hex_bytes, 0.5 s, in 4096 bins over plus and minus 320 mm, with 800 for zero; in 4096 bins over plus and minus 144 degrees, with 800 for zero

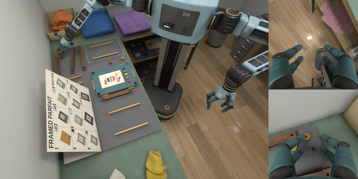R -580 810 907, -67 74 1, 0 0 100, 39, tips 19 -27 131, 19 28 131, -19 28 131, -19 -28 131. L 426 707 350, -5 98 -19, -97 0 26, 56, tips 19 36 131, 19 -36 131, -19 -36 131, -19 36 131. Base. Camera 1636, 0 84 54, 100 1 0

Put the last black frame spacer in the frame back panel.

7E77FE817800800800CF18008318008007D38008007D480080082C8008007FF8008008008007F8800800800800800800800800800800800800800800800
